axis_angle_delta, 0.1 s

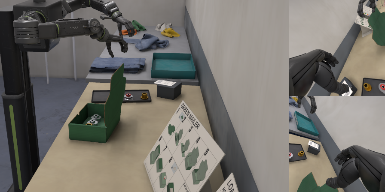R 471 -188 352, 24 20 -95, 73 61 31, 47, tips 12 10 105, 18 69 106, 3 69 106, -11 69 103, -23 71 92. L 470 191 353, 24 -20 -95, -73 61 -31, 58, tips 13 -4 105, 18 -74 105, 4 -75 106, -11 -75 102, -23 -76 91. Base. Camera 691 -1892 787, -5 93 -36, 100 6 2

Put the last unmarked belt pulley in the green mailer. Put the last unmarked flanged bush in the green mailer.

right position: -0.4 1.8 -1.3; rotation: -0.34 0.08 0.94 3.2; gripper: 5.2; thumb: 0.0 -0.4 0.0; index: 0.0 0.4 0.0; middle: 0.1 0.4 0.0; ring: 0.0 0.4 0.0; little: 0.0 0.5 -0.1
left position: 0.9 -0.6 -1.8; rotation: 0.51 0.37 -0.78 2.6; index: 0.0 0.1 0.0; ring: 0.0 0.3 0.0; little: 0.0 0.1 0.0
base: 0.0 0.0 0.0
